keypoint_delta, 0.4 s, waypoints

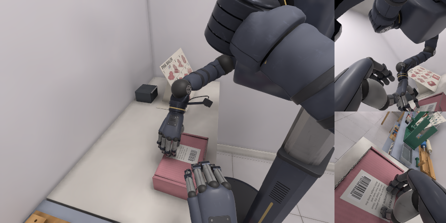R 12 455 421, -1 100 0, -38 -1 -93, 34, tips 15 21 124, 21 71 125, 4 71 125, -13 72 122, -28 74 109. L 76 326 211, -6 44 90, 2 90 -44, 26, tips 15 -26 125, 21 -67 125, 4 -67 125, -12 -68 122, -27 -70 109. Base. Camera 543, -2 56 83, 100 4 0

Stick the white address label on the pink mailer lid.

R510492497497500492504500510t501509499i500496500m500499500r500500500l500501500 L497501497501502499500494503t500500500i500500500m500500500r500500500l500500500 B500500500
